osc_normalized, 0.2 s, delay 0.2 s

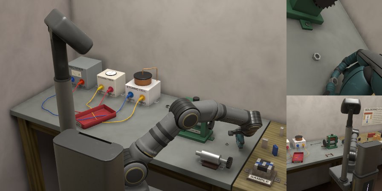R 530 -240 8, 0 0 -100, 87 49 0, 3, tips 15 28 90, 16 48 92, 5 38 53. Base. Camera -874 -621 961, 76 46 -45, 51 -86 -1

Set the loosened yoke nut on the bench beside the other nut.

[-0.004, 0.003, -0.002, 0.000, 0.000, 0.000, 1.00, 0.000, 0.000, 0.000, 0.000, 0.000, 0.000, 0.000, 0.000, 0.000, 0.000, 0.000, 0.000]
